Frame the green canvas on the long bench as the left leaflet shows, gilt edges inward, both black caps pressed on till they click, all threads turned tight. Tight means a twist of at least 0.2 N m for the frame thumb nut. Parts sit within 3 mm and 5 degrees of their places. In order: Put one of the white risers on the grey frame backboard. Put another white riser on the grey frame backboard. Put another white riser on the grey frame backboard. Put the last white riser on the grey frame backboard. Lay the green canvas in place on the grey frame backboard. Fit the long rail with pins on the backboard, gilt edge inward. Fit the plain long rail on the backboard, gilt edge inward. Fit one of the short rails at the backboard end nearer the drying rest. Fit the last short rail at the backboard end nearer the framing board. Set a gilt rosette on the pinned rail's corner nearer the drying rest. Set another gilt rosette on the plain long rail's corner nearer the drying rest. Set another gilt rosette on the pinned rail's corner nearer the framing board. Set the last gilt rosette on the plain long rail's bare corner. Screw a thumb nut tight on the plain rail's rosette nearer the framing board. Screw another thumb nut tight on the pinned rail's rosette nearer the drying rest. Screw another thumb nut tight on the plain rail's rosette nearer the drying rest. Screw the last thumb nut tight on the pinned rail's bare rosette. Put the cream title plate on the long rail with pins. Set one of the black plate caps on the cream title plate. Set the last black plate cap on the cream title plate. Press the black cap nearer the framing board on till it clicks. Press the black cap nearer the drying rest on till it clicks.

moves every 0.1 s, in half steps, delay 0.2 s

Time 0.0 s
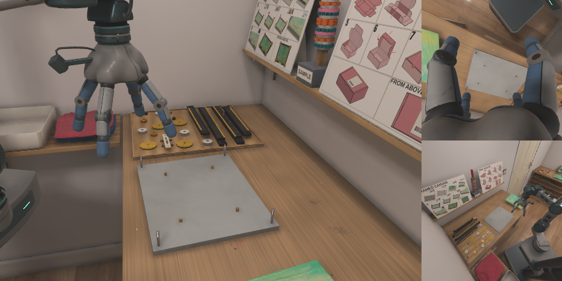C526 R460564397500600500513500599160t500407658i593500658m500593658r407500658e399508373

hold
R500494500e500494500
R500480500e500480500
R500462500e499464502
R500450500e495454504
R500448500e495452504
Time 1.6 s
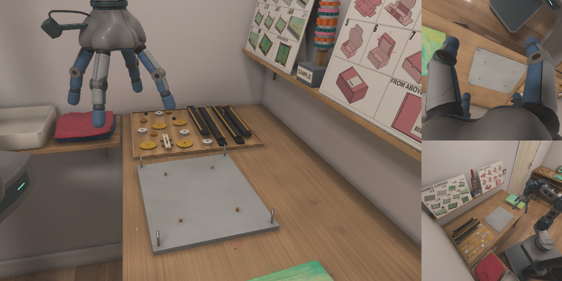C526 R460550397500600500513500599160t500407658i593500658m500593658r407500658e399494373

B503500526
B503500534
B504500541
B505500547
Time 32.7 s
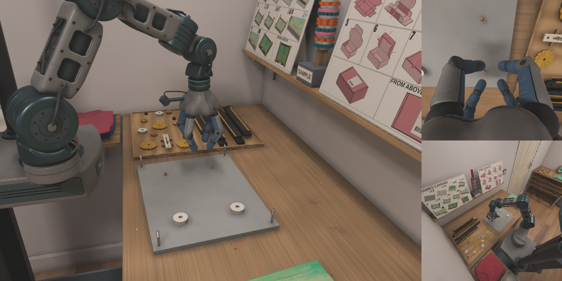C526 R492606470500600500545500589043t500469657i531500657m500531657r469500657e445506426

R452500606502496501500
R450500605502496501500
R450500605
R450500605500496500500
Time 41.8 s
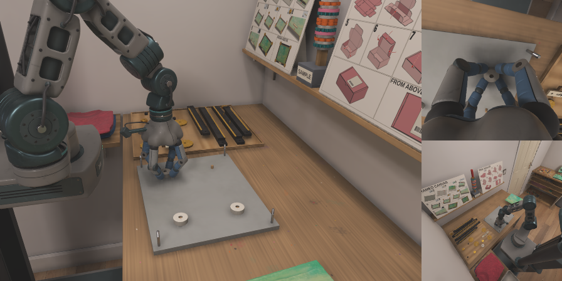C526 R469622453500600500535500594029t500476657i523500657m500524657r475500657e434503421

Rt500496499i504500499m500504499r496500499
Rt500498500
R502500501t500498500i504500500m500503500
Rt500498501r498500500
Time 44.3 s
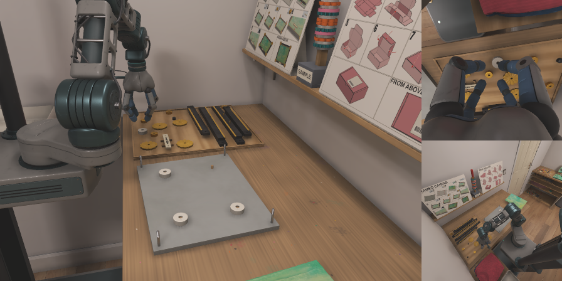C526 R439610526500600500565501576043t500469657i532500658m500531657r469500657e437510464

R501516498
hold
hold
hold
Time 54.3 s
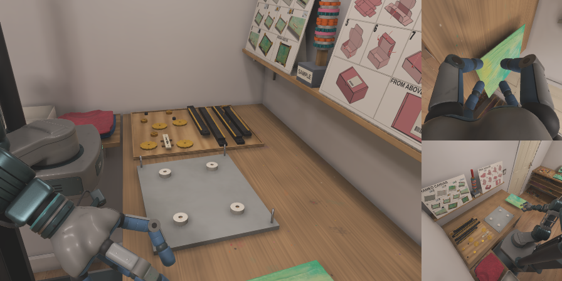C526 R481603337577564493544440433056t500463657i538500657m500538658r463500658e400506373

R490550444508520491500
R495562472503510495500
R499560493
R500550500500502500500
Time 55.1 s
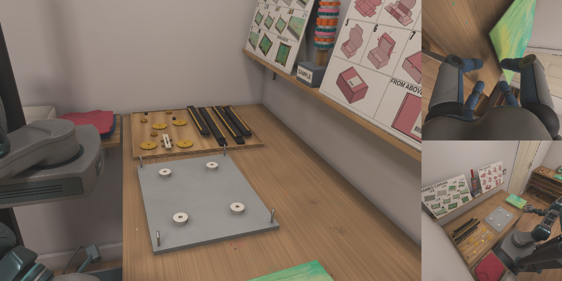C526 R478619320580557482524442422056t500463657i538500657m500538658r463500658e402521355

hold
R521500496
R539500492
R547500490
R544500490
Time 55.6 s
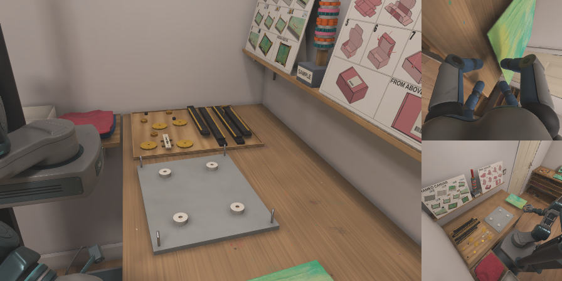C526 R480618320580557482524442422056t500463657i538500657m500538658r463500658e403521355

R544500490498500499500
R547500490
R543500492
R536498493
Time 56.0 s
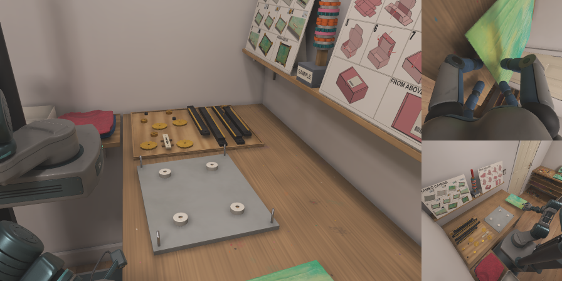C526 R491619317580557482524442422056t500463657i538500657m500538658r463500658e412523354

R521498496
hold
R500500500
hold
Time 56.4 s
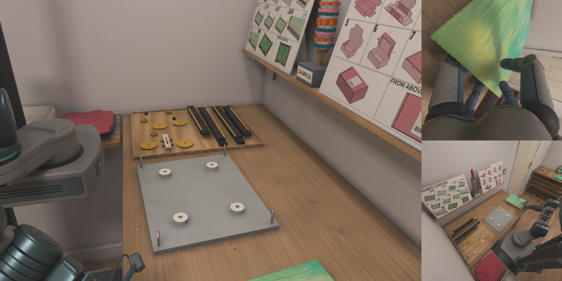C526 R496619316580557482524442422056t500463657i538500657m500538658r463500658e416523354

hold
hold
Rt500504500i495500500m500495500r505500500
hold
Rt500504500m500495500r505500500
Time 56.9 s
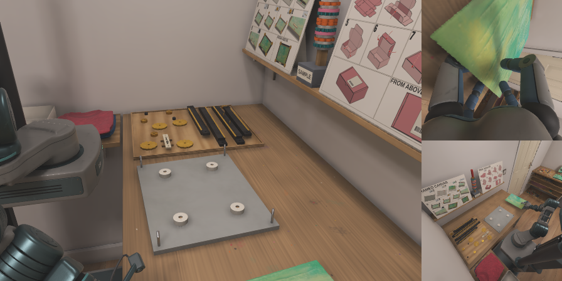C526 R496619316580557482524442422054t500464657i537500657m500537657r463500658e416523353

Rt500504500i495500500m500495500r505500500
Rt500504500m500495500r505500500
Rt500504500i495500500m500495500r505500500
Rt500504500i495500500m500495500r505500500
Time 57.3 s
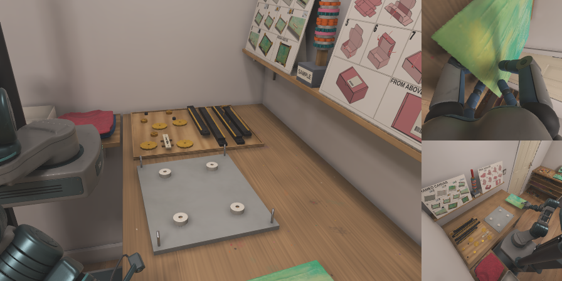C526 R496619316580557482524442422042t500469657i531500657m500530657r470500658e416524353

Rt500504500i495500500m500495500r505500500
Rt500504500i495500500m500495500r505500500
Rt500504500i495500500m500499500r505500500
Rt500499500i495500500r505500500
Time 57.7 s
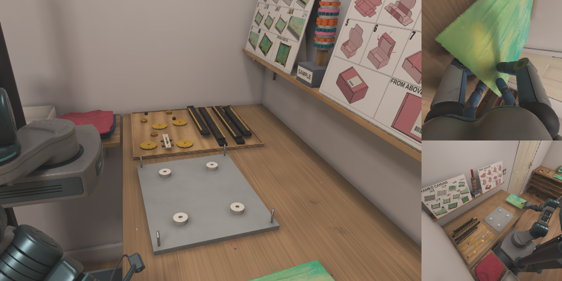C526 R496619316580557482524442422034t500473657i526500657m500526658r475500658e416524353

Ri501500500r505500500
Ri501500499r505500500
Rr505500500
Rr505500500
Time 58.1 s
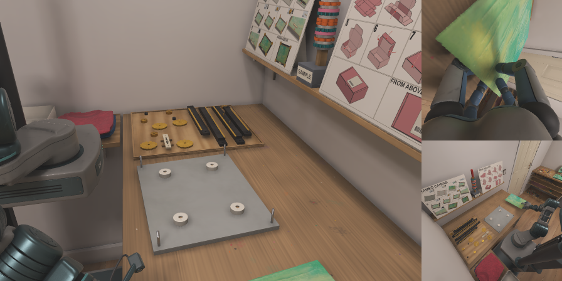C526 R496619316580557482524442422034t500472657i525500658m500525658r482500658e416524353

Rr505500500
Rt500505498i493500497m500491496r508500496
Rt500517492i475500487m500473486r524500484
Rt500527485i462500475m500460473r537500470
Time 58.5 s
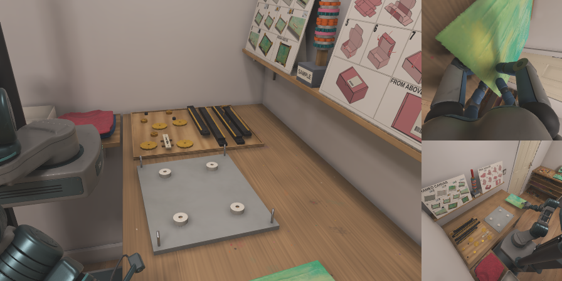C526 R496619316580557482524442422034t500472657i525500657m500525658r485500658e416524353

Rt500521488i461500473m500461473r538500468
Ri458500468m500460470r541500463
Rt500517489i461500471m500461470r539500466
R497506501i463500473
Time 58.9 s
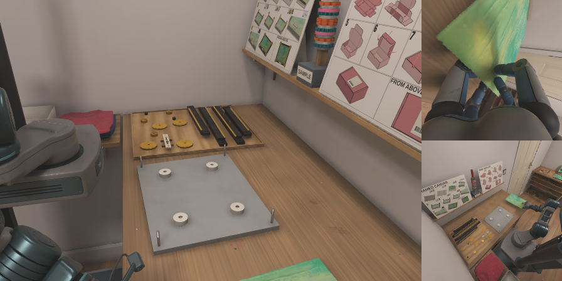C526 R496617316582554481522441422016t500484652i520500655m500519655r488500656e415524353

R500482500
R502454501500500509500
R504436500499500506500
R504430500500500504500i466500476
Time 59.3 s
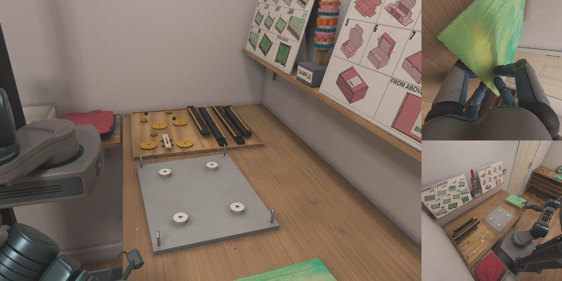C526 R497612316583553481521440422014t500485651i516500653m500518655r489500655e414521355

R505424498499500502500
R505422498i470500478m500464472e479462541
R505422498500500500500
R504420497499500497500t500512493i474500481m500468475r535500471
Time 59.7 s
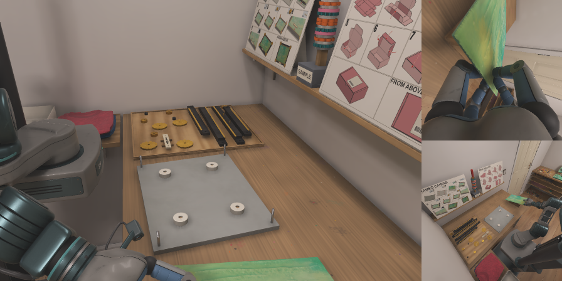C526 R498599316583552481520440423010t500487650i513500652m500516654r490500655e412514360

R505420498497498496500t500507497i481500488m499476483r528500480
R509422500499498497500t500508496i479500486m499476483r530500478
R507420499500500496500t500511494i475500482m499472479r534500472
R508420502498498495500t500513492i471500478m499468475r537500468
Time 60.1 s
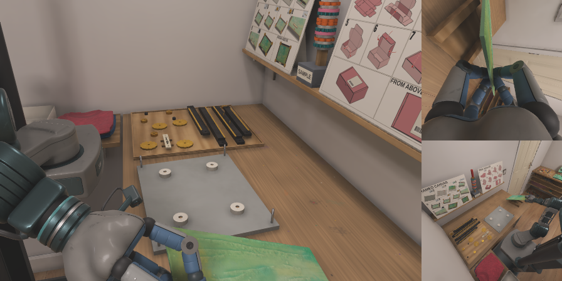C526 R499581315584551480519439423007t500488650i512500652m500514653r490500654e407507369

R507424516498494495500i471500477m499468474r536500469
R506432531499486493500m499468474
R503456559500476496500m499468474
R500480582501466498500m498468474
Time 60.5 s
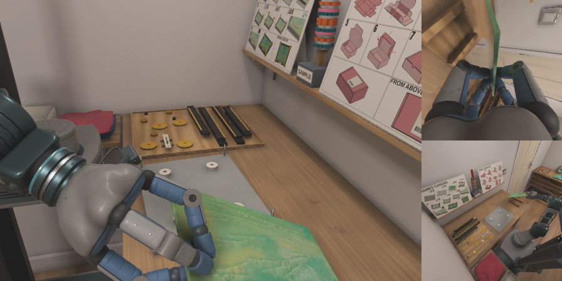C526 R500567318586548482520438425007t500488650i512500652m500514654r491500654e405503374

R501496597501462498500m498468474
R502500599501460498500m498468474
R500500598501460498500i471499477m498468474e496506495
R502500599503460499500m498468474e501508494
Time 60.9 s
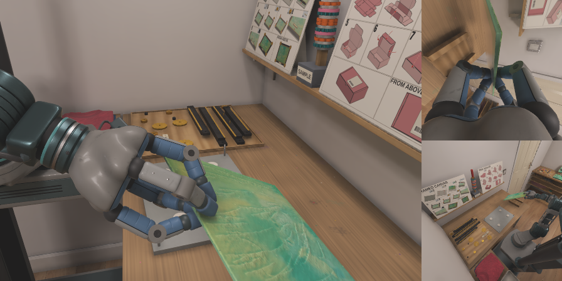C526 R501563338588548506539437433006t500488650i512500652m500514654r491500654e402502376

R500500598503460499500m498468474r536499469
R502500599501460498500m498468474r536499469
R502500599501460498500i471499476m497468474r536499469
R502500599503460499500i471499476m497468474r536499469
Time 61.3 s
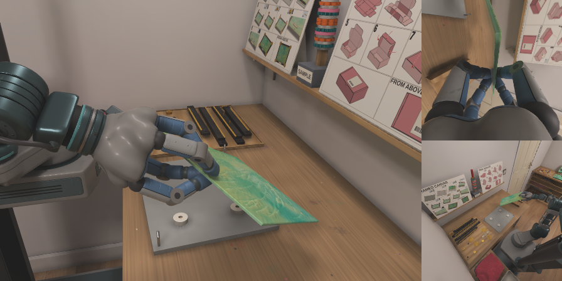C526 R501563359583548530556437446006t500488650i512500652m500514654r491500654e403503376

R502500599502460501500t499512492i471499476m497468474r536499469
R503500598502460501500t499512492i471499476m497468474r536499469
R502500599503460499500i471499476m497468474r536499469
R502502599503462499500t499512493i471499477m497468475r536499470
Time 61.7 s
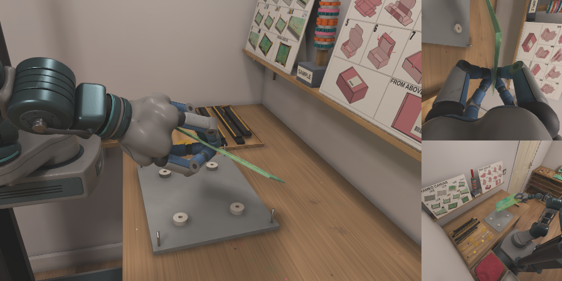C526 R501563378572548550568437461006t500488650i512500652m500514654r491500654e407503376

R504500599500462500500t499512493i471499477m497468475r536499470
R503500598500460500500i471499476m497468474r536499469
R504510592503460499500t499512492i471499476m497468474r536499469e553518495
R502524582503460499500t499512492i471499476m497468474r536499469e560526490
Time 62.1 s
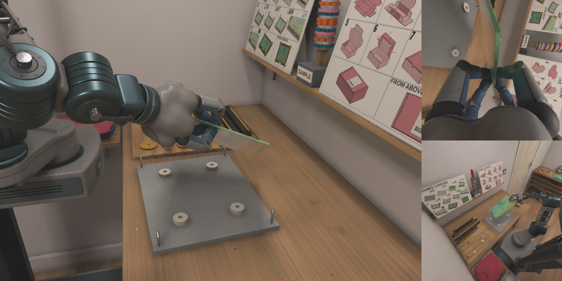C526 R502563402553548570576437485006t500488650i512500652m500514654r491500654e417504378

R502544554502464501500t499512493i471499477m497468475r536499470
R504560525502470501500t499512493i471499477m496468474r536499469
R504568505502476501500t499512493i471499477m496468474r536499469
R502566497503478499500t499512493i471499477m496468475r536499470
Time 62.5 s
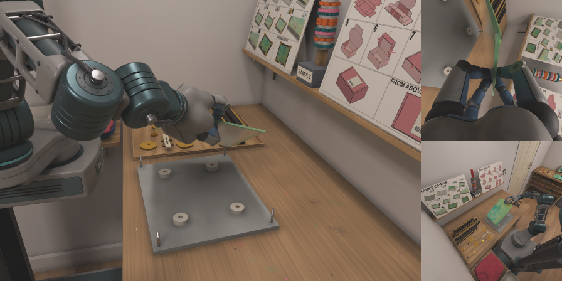C526 R502570414535548580578438503006t500488650i512500652m500514654r491500654e427508376

R503564490502486501500t499512493i471499477m496468475r536499470
R507560483500492500500t499512492i472499477m496468474r536499469
R507554479t499512492i472499477m496468474r536499469
R508554477t499512492i472499477m496469474r536499469
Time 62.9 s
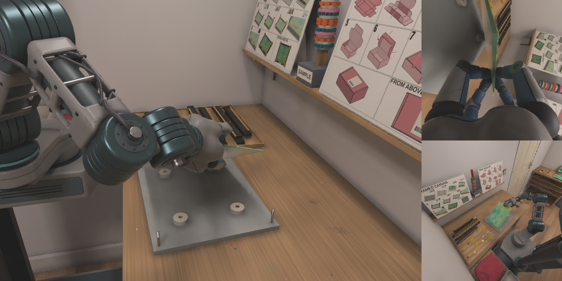C526 R503585412524547585577437513006t500488650i512500652m500514654r491500654e440520369

R508554473499500502500t499512493i472499478m496469475r536499469
R509550471496500503500t499512493i472499478m496469475r536499469
R510548469t499513492i473499478m496469475r536499469
R510548469495502502500t499513492i473498478m496469475r537499468
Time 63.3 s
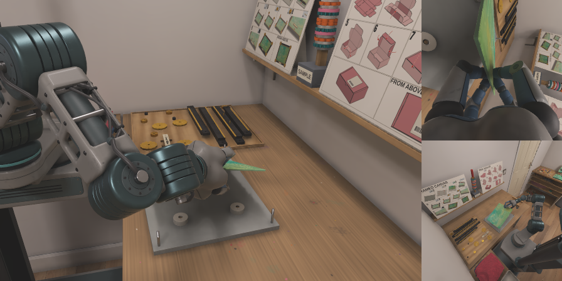C526 R504595407523547585577437514006t500488650i512500652m500513653r490500654e444525365

R509548471492502502500t499513492i473498479m495470476r537499468e504528489
R509544475488502505500t499513492i473498479m495470477r537498468
R507542479486502504500t499512493i476498483m495474481r535498471
R508542477485502503500t499515490i473498479m495471477r539498466
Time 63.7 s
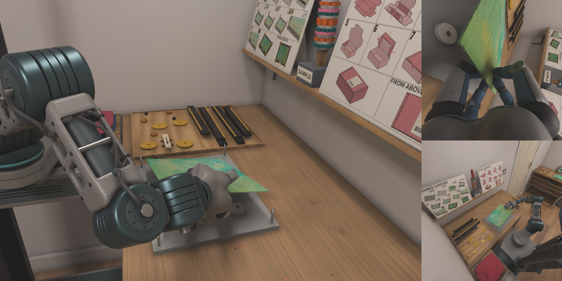C526 R506606401523550583578439516007t500487651i512500652m500513653r489500656e447534360

R507540479485502503500t499515490i473498479m495471478r539498465
R505534482485502503500t499516489i473498480m495472478r540498464
R504522489t499516489i473498481m495472479r541498464
R504508493488500500500t499517489i474498482m494472480r541498463
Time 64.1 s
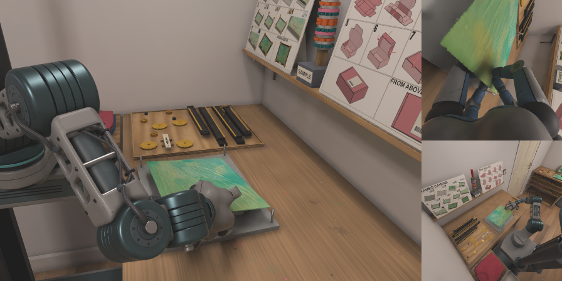C526 R507614397522554581579442517009t500485652i513500651m500513652r487500657e449538359

Rt499517488i474497482m494473480r541498462
R504502497t499517488i474497482m494473480r542498462
Rt499517488i474497483m494473481r542498462
R502502497489500499500t499509495i486498493m497486492r524498484
